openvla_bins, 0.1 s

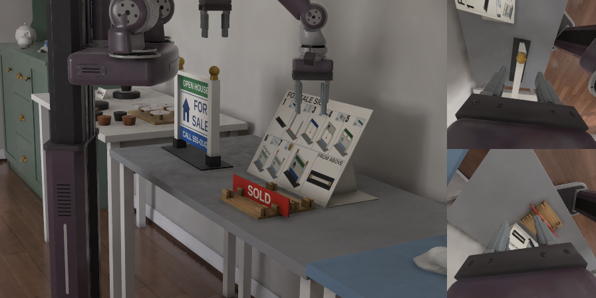R 215 -99 1738, -1 97 23, -100 -2 2, 51. L -28 -371 2270, -1 97 23, -90 9 -42, 60. Base. Camera 602, 2 -97 -23

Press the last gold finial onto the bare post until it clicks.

done
